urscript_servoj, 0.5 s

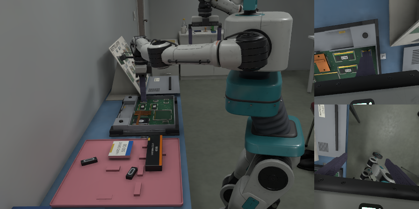R joints 140 86 -110 124 -69 112 -65, 300 -379 218, 0 0 -100, -96 -29 0, 128. L joints 84 -10 -85 48 82 -90 75, 528 -76 39, 0 0 -100, 30 -96 0, 0. Torso joints 353. Base. Camera 19 1152 503, 32 -88 -35, -94 -32 -4
servoj([2.4518, 1.4935, -1.9262, 2.1652, -1.2047, 1.9615, -1.1294]) # right
rq_move(0) # right
servoj([1.4690, -0.1700, -1.4861, 0.8461, 1.4275, -1.5760, 1.3117]) # left
rq_move(255) # left
set_torso([0.353])
set_base([0.000, 0.000, 0.0000])

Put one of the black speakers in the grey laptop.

servoj([1.4821, -0.1661, -1.4760, 0.8535, 1.4319, -1.5893, 1.3148]) # left
set_base([0.000, 0.000, 0.0001])
